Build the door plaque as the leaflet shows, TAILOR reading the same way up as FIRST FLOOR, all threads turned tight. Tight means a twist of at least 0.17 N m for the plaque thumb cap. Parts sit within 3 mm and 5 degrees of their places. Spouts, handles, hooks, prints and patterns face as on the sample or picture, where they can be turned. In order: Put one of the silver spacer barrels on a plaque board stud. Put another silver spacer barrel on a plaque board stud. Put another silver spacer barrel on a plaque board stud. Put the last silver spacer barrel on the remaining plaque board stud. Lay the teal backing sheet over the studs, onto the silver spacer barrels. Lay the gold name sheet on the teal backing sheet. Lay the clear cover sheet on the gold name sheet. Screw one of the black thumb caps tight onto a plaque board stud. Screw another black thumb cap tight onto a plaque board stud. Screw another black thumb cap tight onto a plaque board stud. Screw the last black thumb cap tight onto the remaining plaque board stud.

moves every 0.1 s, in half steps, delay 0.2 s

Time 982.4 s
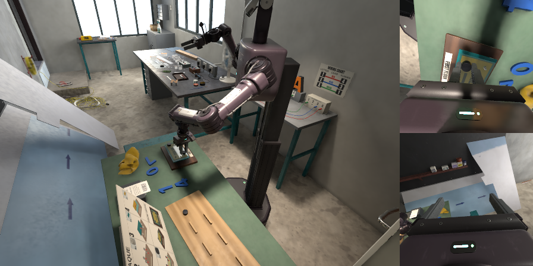C534 R472572604407530480479502598110e576606646 L477702493500600500419500441024e511607432

L503504497
L501504498
L501506498
L500508497
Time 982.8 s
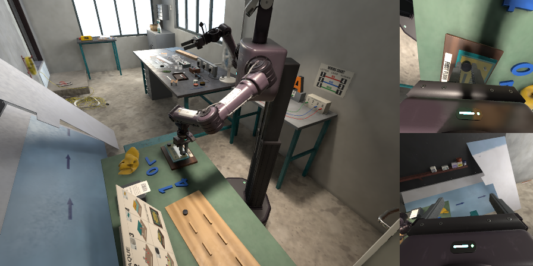C534 R472572604407530480479502598110e576606646 L477702493500600500419500441024e511607432

L501506498
hold
hold
L501506498500544500500
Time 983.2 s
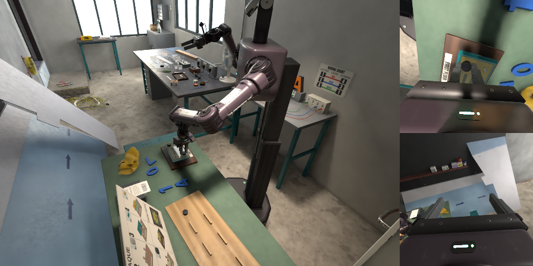C534 R473572604407530480479502598110e576606646 L477703493500600500419500441024e511607432

L501506498500588500500
L501506498500604500500
L503506497500606500500
L503506497500606500500e484476507
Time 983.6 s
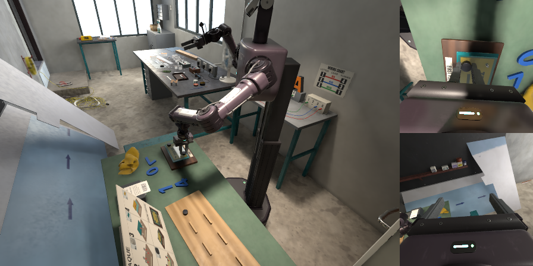C534 R472572604407530480479502598110e576606646 L477703493500600500402500479024e509604433

L503506497500606500500
L503506497500606500500
L503506497500606500500
L503506497500604500500e483474512
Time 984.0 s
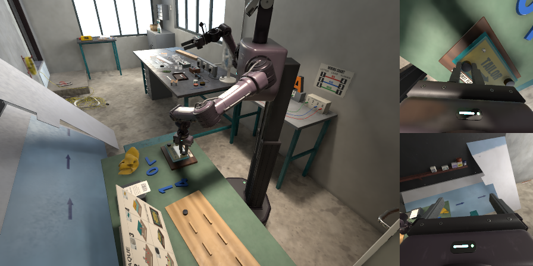C534 R472572604407530480479502598110e576606646 L477703493500600500416500555024e506599434

L503506497500604500500
L503506497500606500500
L503504497500606500500
L503504497500606500500
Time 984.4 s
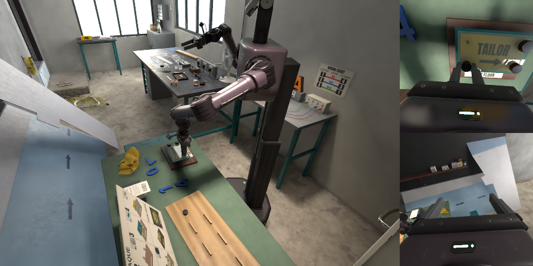C534 R472572604407530480479502598110e576606646 L477703492500600500480500598024e503593436

L503504497500606500500
L503504497500606500500e482470522
L501504496500606500500
L501504496500606500500e491486514
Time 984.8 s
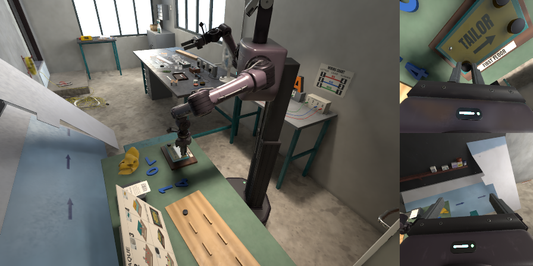C534 R472572604407530480479502598110e576606646 L477703492500600500555500583024e500587439

L501504496500606500500e496496507
L501504496500606500500e498500506
L501504496500606500500e499506504
L501504496500606500500
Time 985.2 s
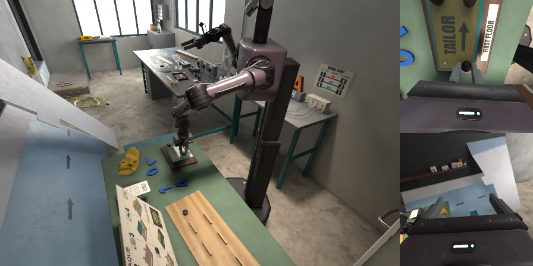C534 R472572604407530480479502598110e576606646 L477703492500600500598500519024e498585440

L501504496500606500500
L501504496500606500500
L501504496500598500510
L501502496500562500500
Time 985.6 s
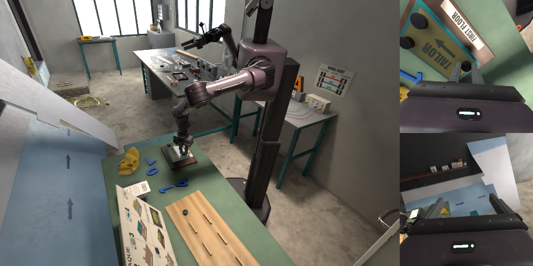C534 R472572604407530480479502598110e576606646 L477703492500600500582500443024e497581443

hold
hold
hold
L503500500
